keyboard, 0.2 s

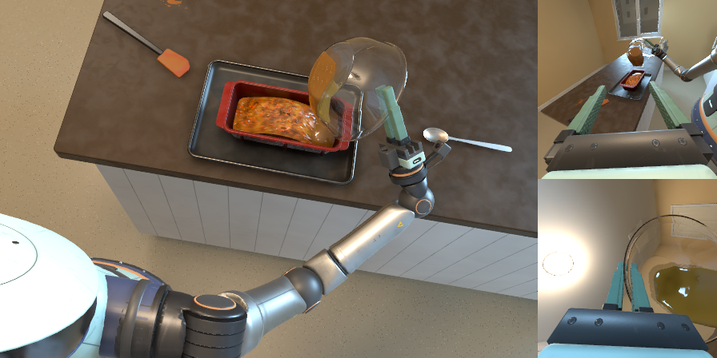R 254 794 478, -39 -65 65, -34 76 55, 10. L -420 761 426, 94 16 29, 29 3 -96, 80. Camera 1995, 6 93 36, 100 -6 0

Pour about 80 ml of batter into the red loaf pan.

R> d9 f5 s1 i1 j3 x10
